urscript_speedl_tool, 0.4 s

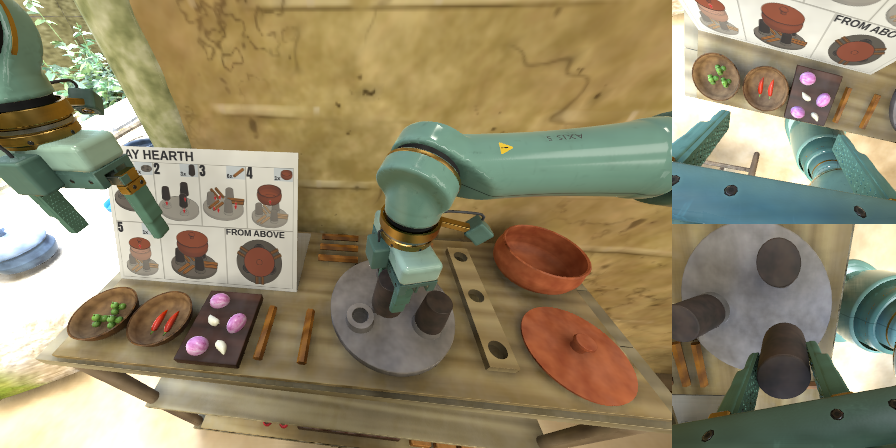R 87 325 214, 0 100 0, 17 0 -99, 47. L -298 212 239, 0 100 0, 100 0 -8, 110. Base. Head 5 41. Camera 1283, 0 66 75, 100 0 0

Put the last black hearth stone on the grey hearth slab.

speedl(in_tool([-0.081, -0.031, 0.073, 0.00, 0.00, 0.00]), a=5) # right
rq_move(169) # right
speedl(in_tool([0.000, 0.000, 0.000, 0.00, 0.00, 0.00]), a=5) # left
rq_move(0) # left
set_base([0.000, 0.000, 0.000])
set_head([0.00, 0.00])
